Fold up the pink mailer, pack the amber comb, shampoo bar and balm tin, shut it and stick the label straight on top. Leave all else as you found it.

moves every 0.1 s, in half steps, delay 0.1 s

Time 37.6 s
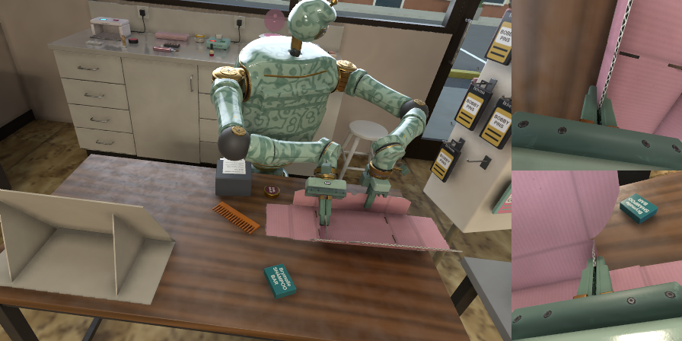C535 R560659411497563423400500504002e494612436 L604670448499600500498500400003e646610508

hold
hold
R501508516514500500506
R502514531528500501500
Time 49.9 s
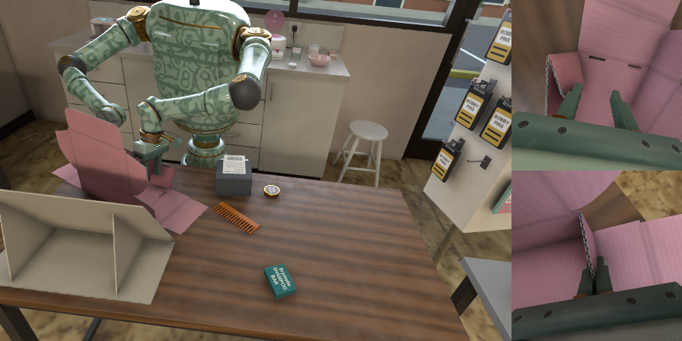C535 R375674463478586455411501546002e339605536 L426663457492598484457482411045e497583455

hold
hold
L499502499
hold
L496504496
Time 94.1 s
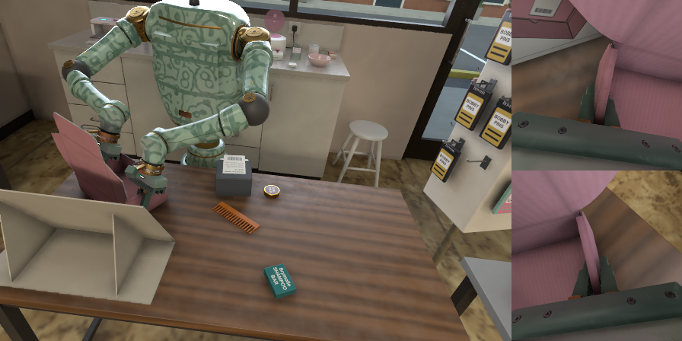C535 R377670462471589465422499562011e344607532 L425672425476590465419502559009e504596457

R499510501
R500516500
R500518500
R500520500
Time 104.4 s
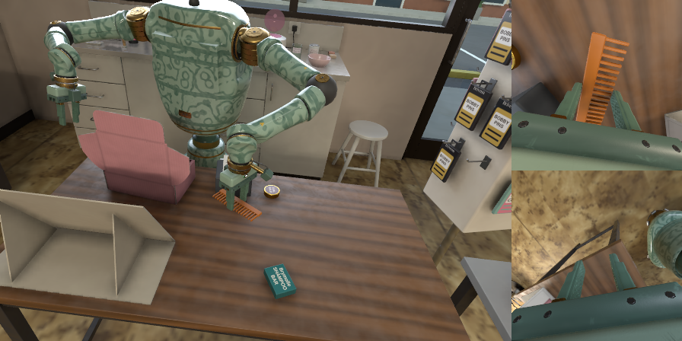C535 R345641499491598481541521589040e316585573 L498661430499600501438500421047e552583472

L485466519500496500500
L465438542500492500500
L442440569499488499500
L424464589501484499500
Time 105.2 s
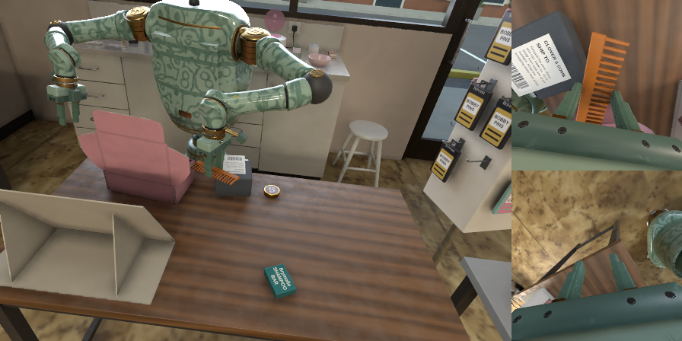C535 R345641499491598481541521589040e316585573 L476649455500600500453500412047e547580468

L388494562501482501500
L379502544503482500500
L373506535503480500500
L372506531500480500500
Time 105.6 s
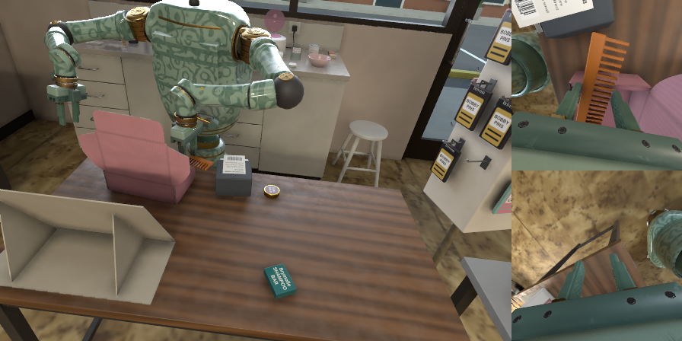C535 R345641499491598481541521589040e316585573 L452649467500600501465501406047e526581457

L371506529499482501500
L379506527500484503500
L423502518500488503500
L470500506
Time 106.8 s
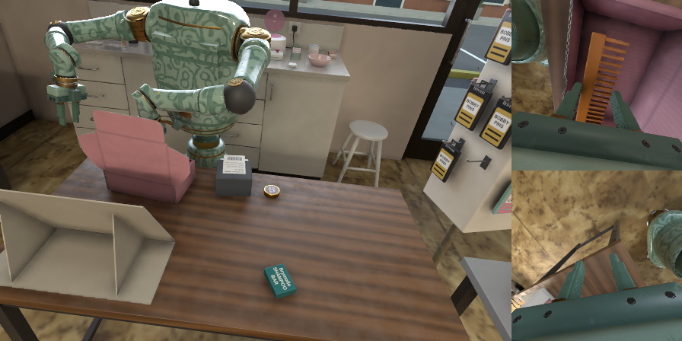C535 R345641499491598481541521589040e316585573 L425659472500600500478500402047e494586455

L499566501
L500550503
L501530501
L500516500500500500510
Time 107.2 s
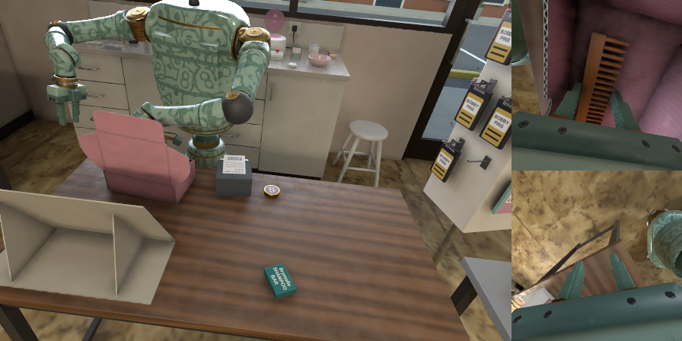C535 R345641499491598481541521589040e316585573 L425672473500600500478500402047e493596458

L500506500
hold
hold
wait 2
L500476500
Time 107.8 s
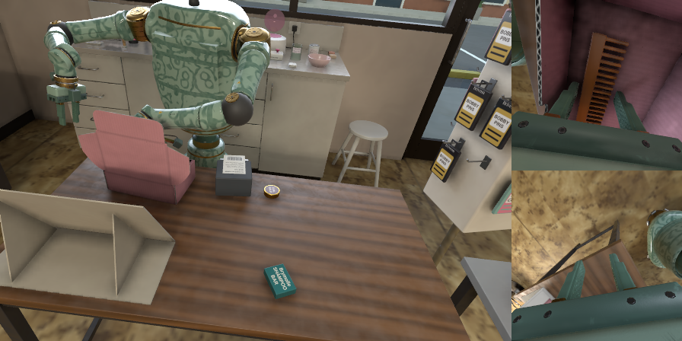C535 R345641499491598481541521589040e316585573 L425673472500600500478500402057e493597458

L500452500
L500434500
L501428501
L501422501
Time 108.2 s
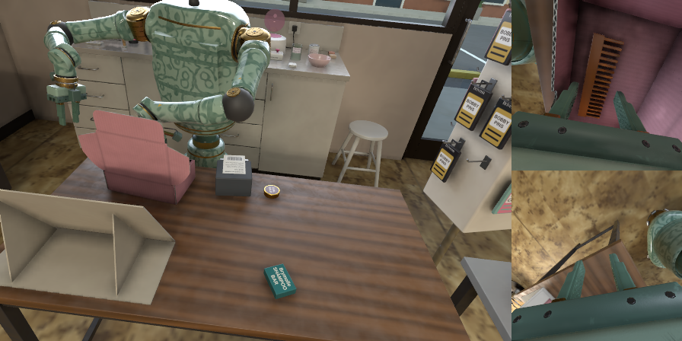C535 R345641499491598481541521589040e316585573 L425665472500600500478500402057e493592457

L510422499500498500506
L550444486500490503500
L594470468500480506506
L620484461500474508500
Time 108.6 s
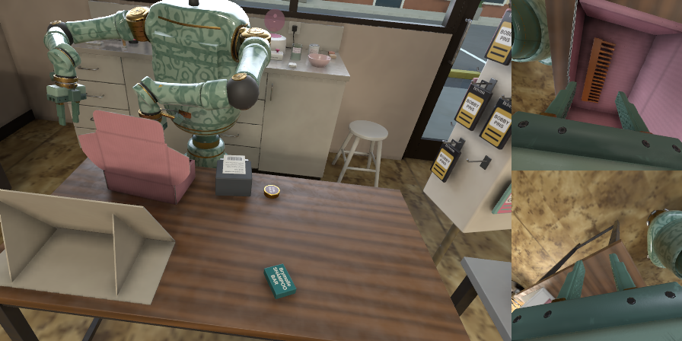C535 R345641499491598481541521589040e316585573 L428650471499600500481500402063e499582454

L625486461500474508506
L623486463498474507500
L621488462498474507506
L619490456498474507500
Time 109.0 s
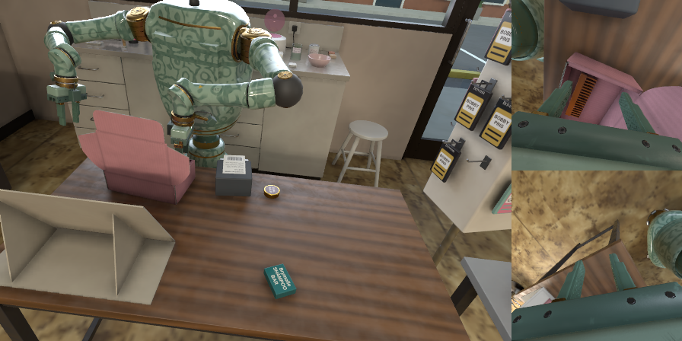C535 R345641499491598481541521589040e316585573 L453647463492600498499498400075e528579458

L614492449498476507505
L599502433500478506500
L586514416500478506504
L576520403500480506500
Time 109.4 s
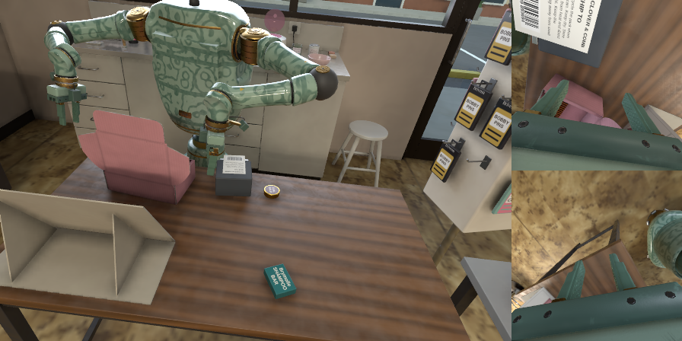C535 R345641499491598481541521589040e316585573 L477646452487599496517498401086e553577472

L572522396497480506505
L571524394497482506500
L569524396497482506504
L569524396497482506500
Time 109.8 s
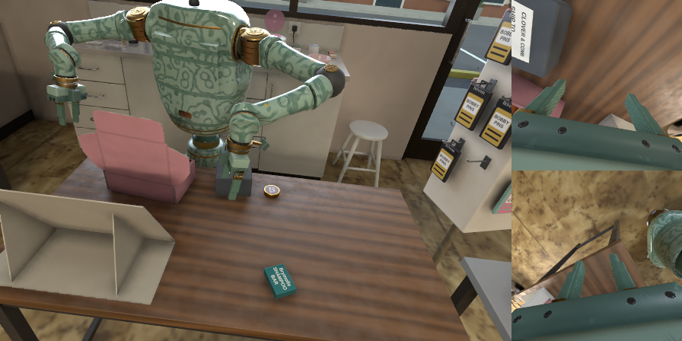C535 R345641499491598481541521589040e316585573 L492650432483598494531499405095e558578476

L569524393498480507505
L569524393498480507500
L566522398497482506500
L553518419497484503500
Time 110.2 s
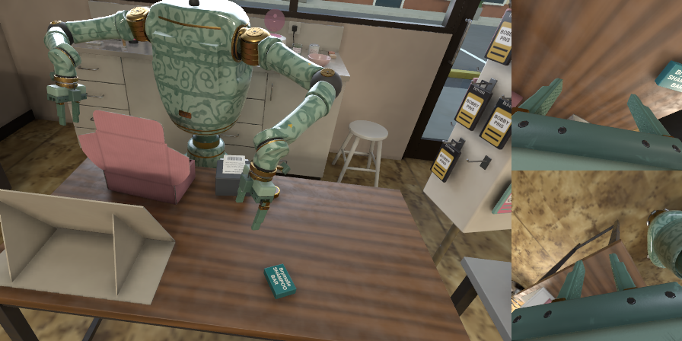C535 R345641499491598481541521589040e316585573 L507655410480597491543501410104e555581474

L537514443499488501500
L518506469
hold
hold
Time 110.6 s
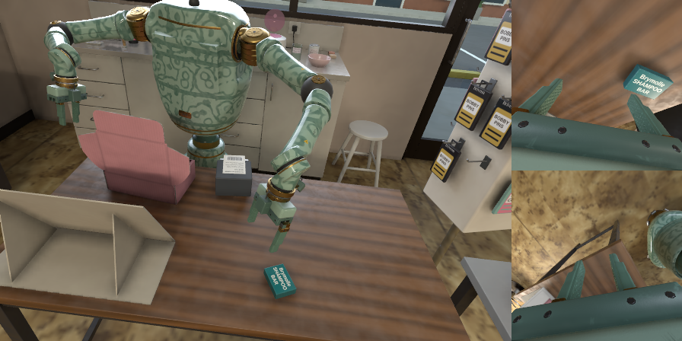C535 R345641499491598481541521589040e316585573 L516658397479597489551501414104e548584469

hold
hold
B499506497
B498515492
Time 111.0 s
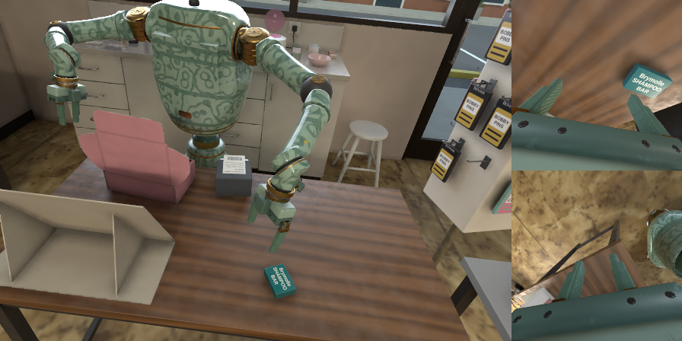C535 R345641499491598481541521589040e316585573 L516658397479597488551501414104e548584469

B497526486
B496535482
B495542478
B495547476
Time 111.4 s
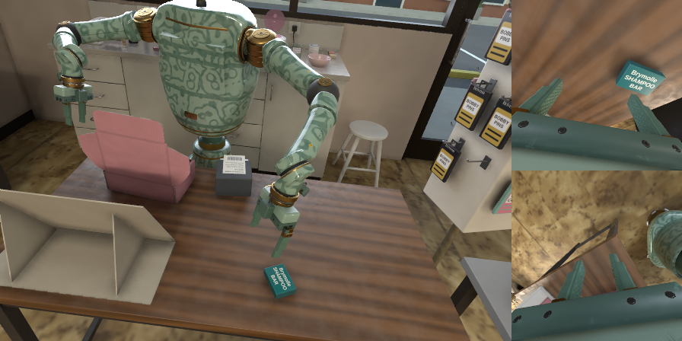C535 R351641500490598482544521588040e325585575 L519658392479597489548500412104e554584463

B495549474
B495549474
B495545476
B496539480
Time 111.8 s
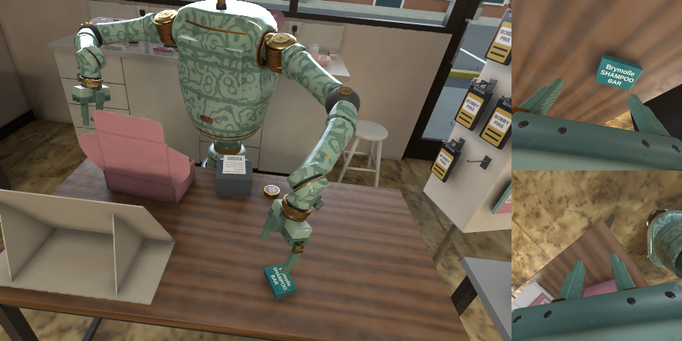C535 R366641501489598483550521584040e345585578 L525658381478597491541501409104e565584450

B496530484
B497521489
hold
hold
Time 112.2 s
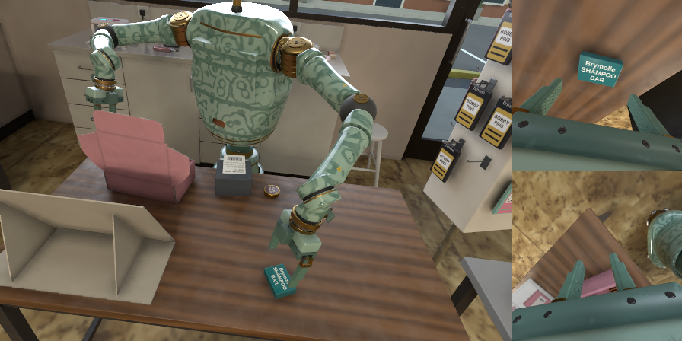C535 R375641501488598483554521582040e358585579 L528659374477597492537501407104e571584440

hold
hold
hold
L506536503
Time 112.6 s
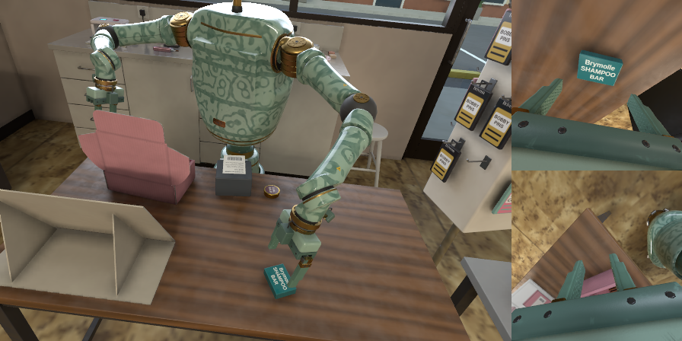C535 R375641502488598483554521581040e359585579 L528658373478597492536500407104e572584440

L507568507
L504574507
L500556503499498501500
L500534500
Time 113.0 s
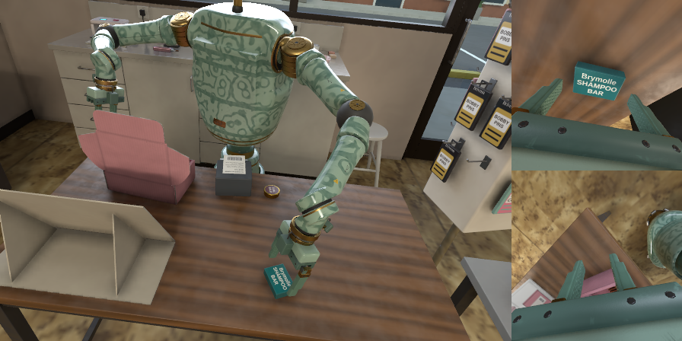C535 R376641502488598483554521581040e359585579 L529669374477597492536501407104e570589440

L500518500
L500506500
L500502500
hold
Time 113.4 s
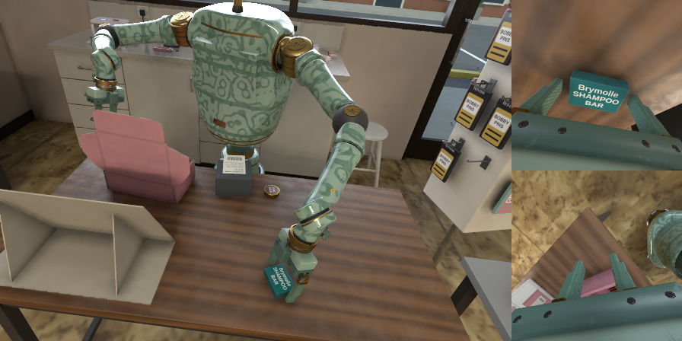C535 R376641502488598483554521581040e359585579 L529674374477597491537500407104e568591440

L500498500500500500471
hold
hold
hold
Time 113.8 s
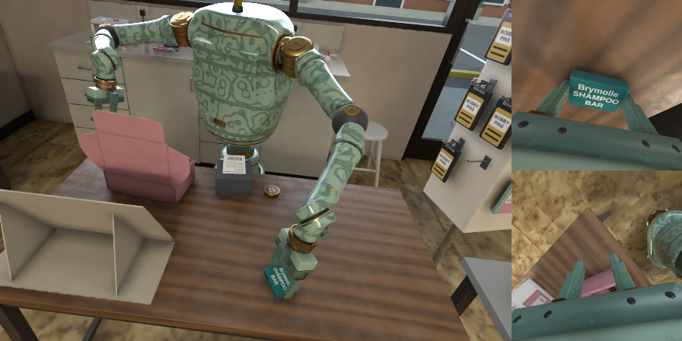C535 R376641502488598483554521581040e359585579 L529674374477597491537500407079e568591440

hold
L501500501500500500496
L501486501
L501460501
L503440500
L503434503
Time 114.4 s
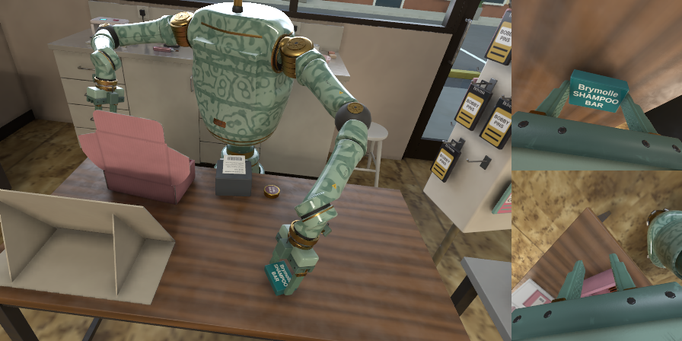C535 R376641502488598483554521581040e359585579 L529669374477597491537500407079e569590440

L503448503
L501474501
hold
hold
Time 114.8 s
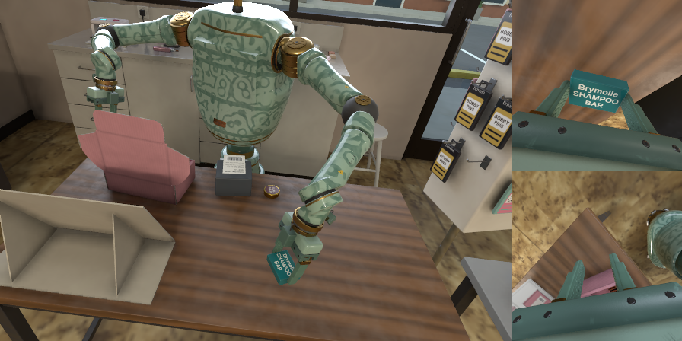C535 R376641502488598483554521581040e359585579 L530661374477597491537500407079e573585441

hold
L487468521500498500500
L472442546500494500500
L451448577500488500500
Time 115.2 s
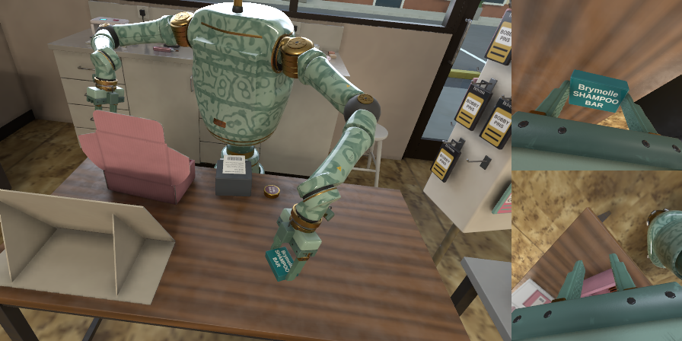C535 R376641501488598483554521581040e359585579 L527657377477597491538500408079e574584441

L437474599500486500500e532476516
L428490610501484499500
L426492611503482500500
L425492613503482500500
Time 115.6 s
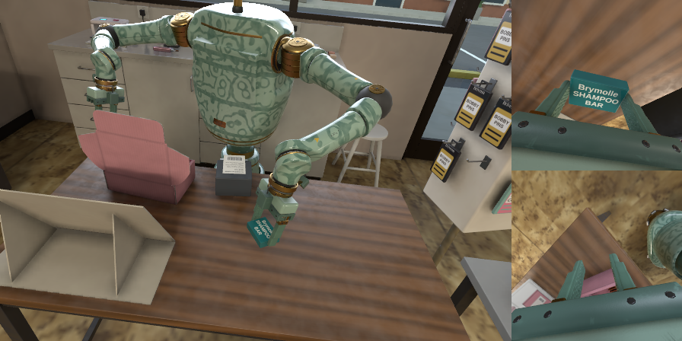C535 R376641502488598483554521581040e359585579 L514652396479597488548499412079e581579445

L425492613501484501500
L426492611501484501500
L426492611501484501500
L425492610501482499500
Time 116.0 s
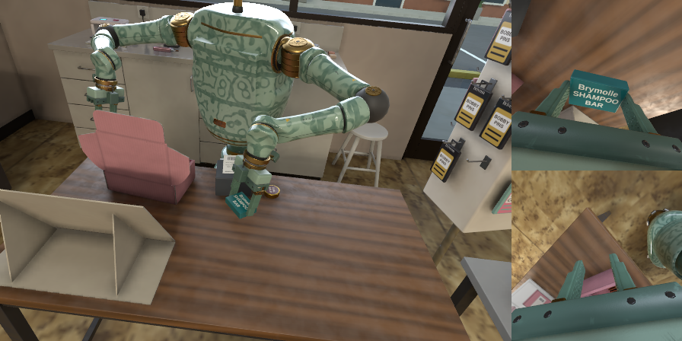C535 R376641502488598483554521581040e359585579 L499651419480597485558500419079e579580443

L425492610501482499500e426508463
L425492610501482501500
L427492608501482501500
L428492607501482501500
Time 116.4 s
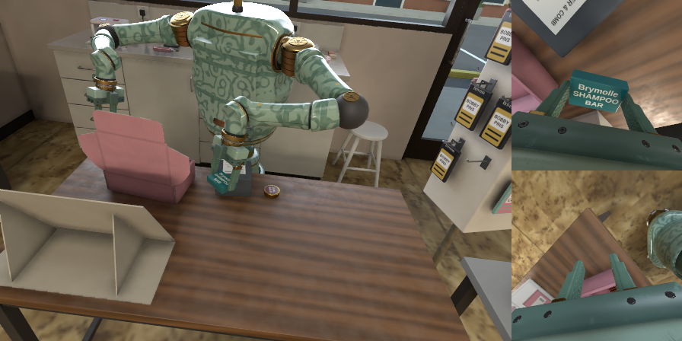C535 R376641502488598483554521581040e359585579 L483649442482597483568500427079e565582436

L424492600503480500500
L412496576501474499500
L398498544500466500500
L385502513501456501500
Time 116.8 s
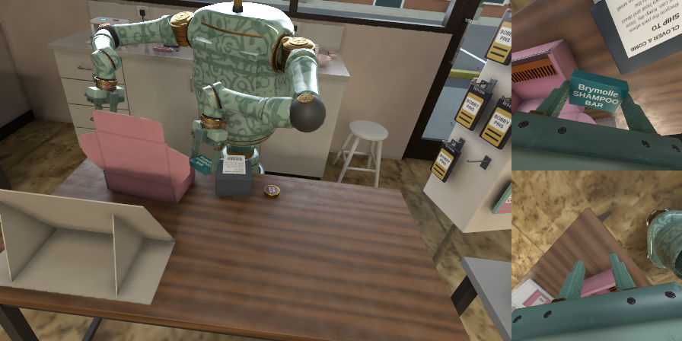C535 R376641502488598483554521581040e359585579 L465648460486597480579499439079e537584431

L376506491501452501500
L372506481501450501500
L380504481501452501500
L422502488500468503500
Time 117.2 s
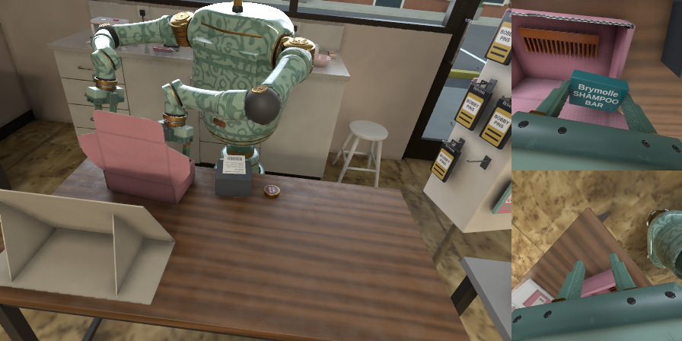C535 R376641502488598483554521581040e359585579 L440650458494597477595499469079e509583436

hold
hold
L503498497
L500504497
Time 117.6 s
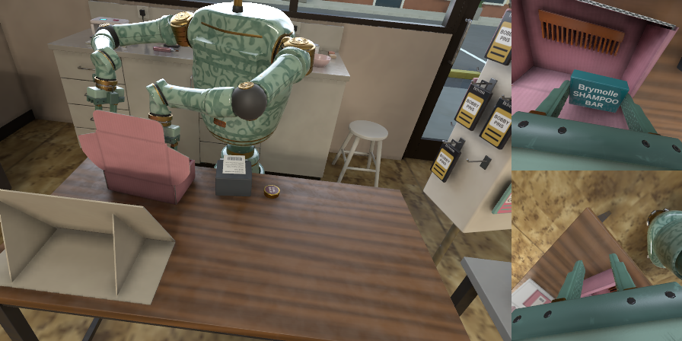C535 R376641502488598483554521581040e359585579 L433650457495597476598500479079e501583440

L499534496
L500566492
L500582489500498500500
L499578487
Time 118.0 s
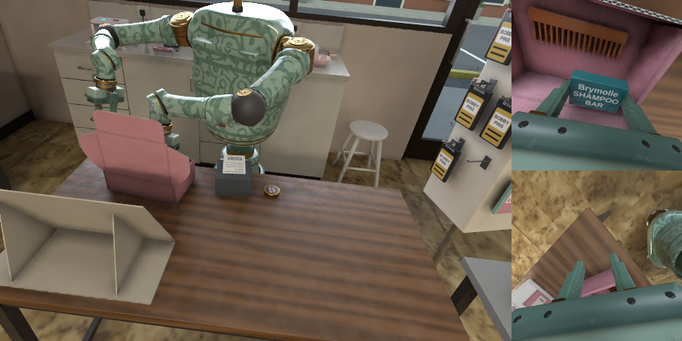C535 R376641502488598483554521581040e359585579 L433659456495597476598500479079e501588441

L500566492
L500552494
L500534497
L500518497500500500512
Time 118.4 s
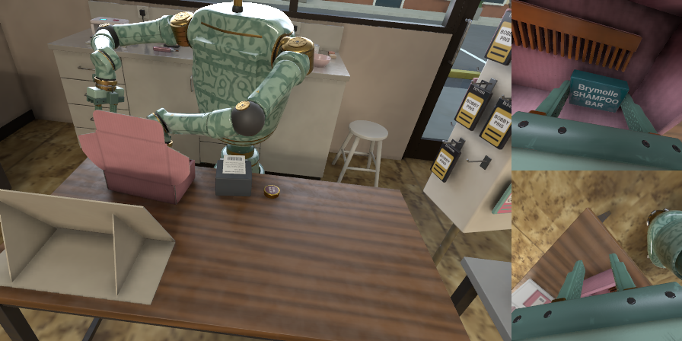C535 R376641502488598483554521581040e359585579 L433672454495597476598500479079e501597444

L500506500
hold
hold
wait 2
L501476501
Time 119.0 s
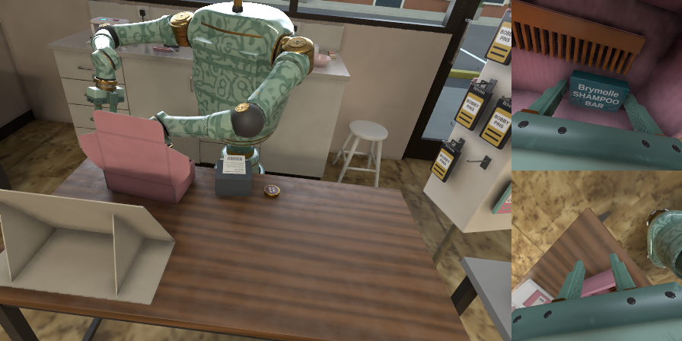C535 R376641502488598483554521581040e359585579 L433674454495597477598500479091e501598445

L503450503
L503432509
L504426513
L504422516500500500500
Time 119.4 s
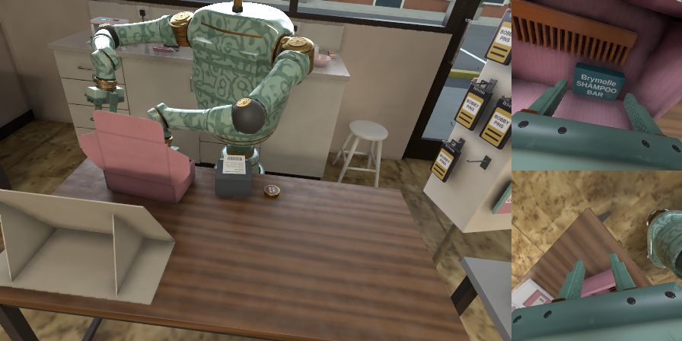C535 R376641502488598483554521581040e359585579 L433665455495597476598500479091e501593443

L514424514500502500500
L555448503500504500500
L602476488500508500497
L629490476500510500500
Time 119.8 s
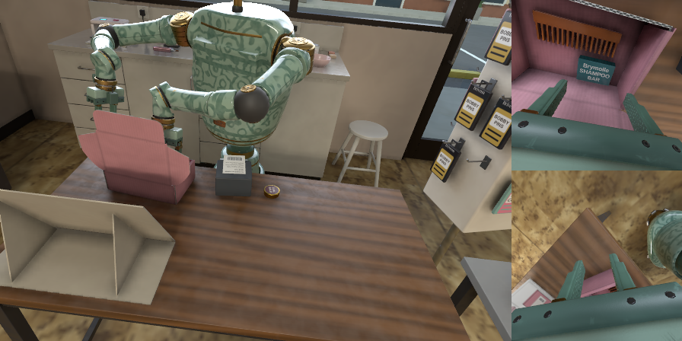C535 R375641502488598483554521581040e359585579 L437651457494597476598501478091e505584438

L634492475500510500500
L627492465500508497500
L617494452500508497497
L608494431500508497500
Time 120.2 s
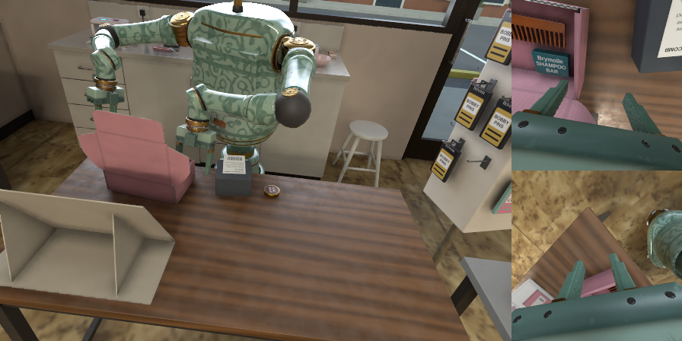C535 R376641502488598483554521581040e359585579 L464649452492597477596501471088e531581431

L603494416499508499500
L600492411500508500500
L593492415500508500497
L575494431499506499500
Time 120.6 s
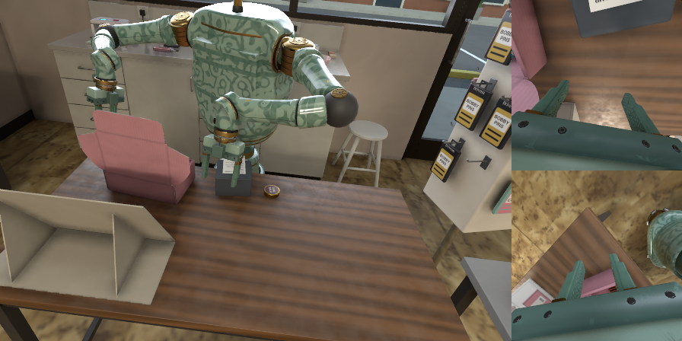C535 R376641502488598483554521581040e359585579 L485647435491597477594501465085e560580434

L552496450499504499500
L528498474
hold
hold
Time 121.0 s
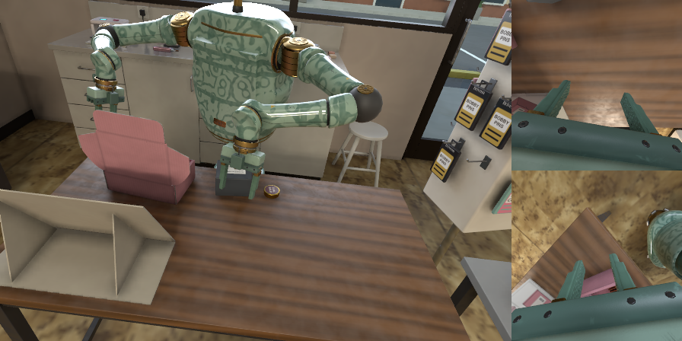C535 R376641502488598483554521581040e359585579 L497647425490597478593501462082e573578440

hold
hold
hold
B499496503
B496488509
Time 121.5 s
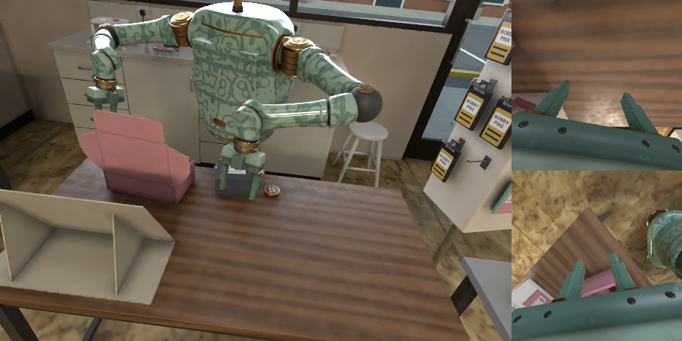C535 R376641502488598483554521581040e359585579 L497647424491597478593500462082e573578440

B493479517
B490471524
B488464529
B486458533
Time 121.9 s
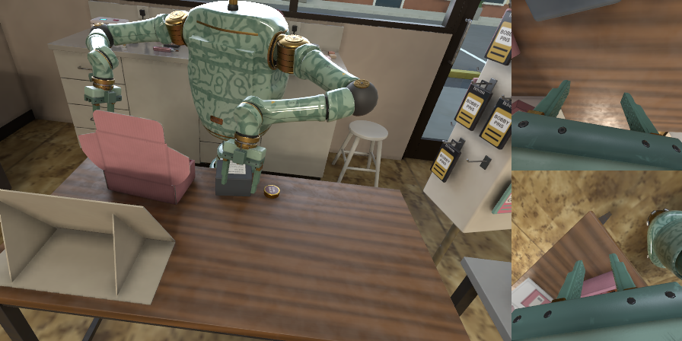C535 R373641503489598483551521584040e353585579 L498647431492597477594500466082e573578450

B485455536
L499498501 B484452539
B484452539
B485453538
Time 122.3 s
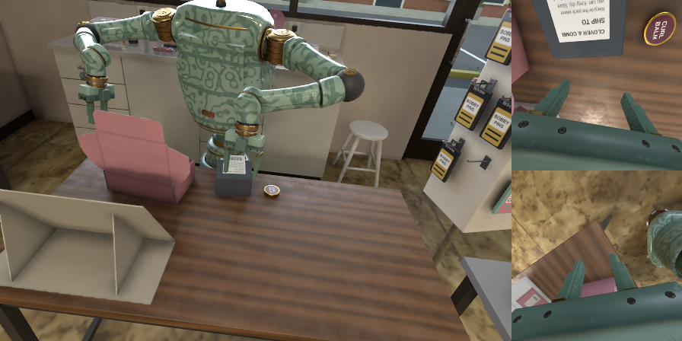C535 R366641506491598481540521589040e339585580 L498647449494597476597500478082e571578473

B486456535
B487461532
B489467527
B491474521
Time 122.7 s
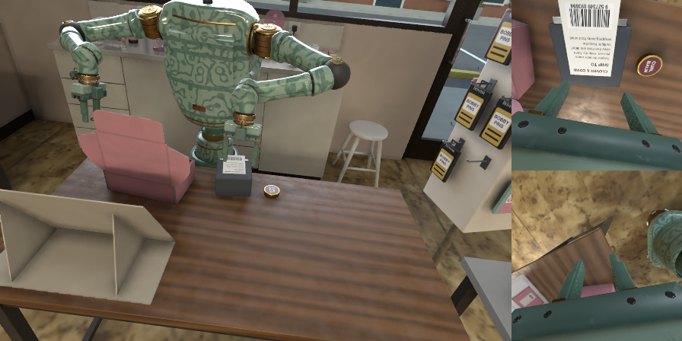C535 R359641508493598481531521593040e325585578 L497646465497597476599500487082e567578497

B494482514
B497491507
hold
hold
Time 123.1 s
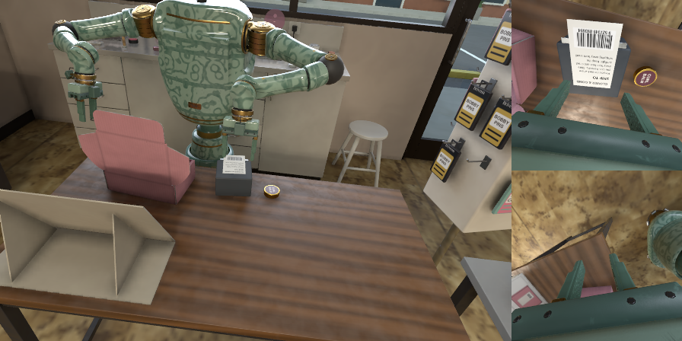C535 R357641508494598480528521594040e318585577 L496646470498597476600500491082e564578507

hold
hold
R514482456502496484500 L540506493500502500500
R529466412502494468500 L580516482500504500500
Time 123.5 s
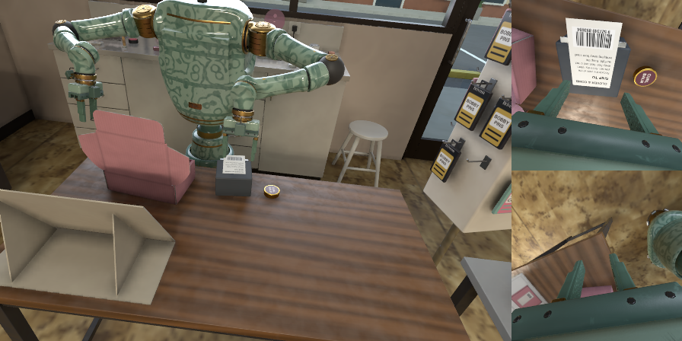C535 R357641508493598480528521594040e318585577 L496647470498597476600500491082e564578507

R538456389502492459500 L601522478500506500500
R538456389501492460500 L598520478500506500500
R535454389501492460500 L592522481500506500500
R535452389501492460500 L582528482500506500500
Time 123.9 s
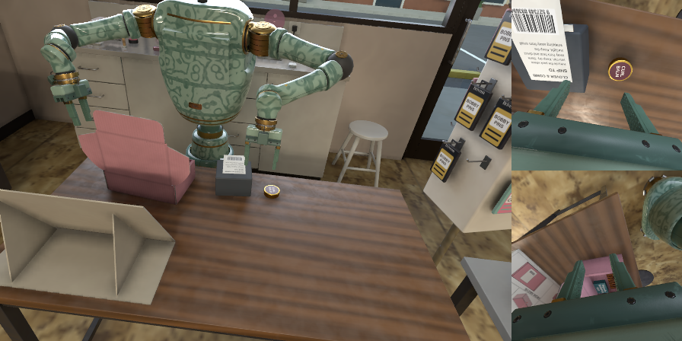C535 R365632485523596483527511596040e324586563 L517651465497597476599500487082e574577518

R535452389502492459500 L554536490499506499500
R535454392501492460500 L524538496499506499500
R528462413501494469500 L506524500
R518472441499498479500
